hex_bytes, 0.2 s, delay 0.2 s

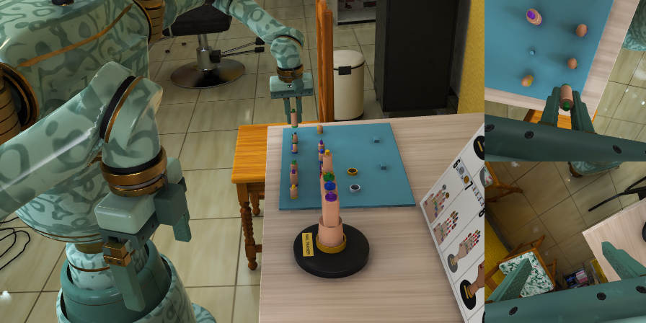R -145 418 464, 0 100 0, 36 0 93, 110. L 73 652 1263, 2 100 -1, -100 2 8, 17. Base. Camera 1463, -6 52 85, 99 11 0

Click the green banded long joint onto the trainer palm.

8008008008008008000009D67B26AB800800800FFF800800800
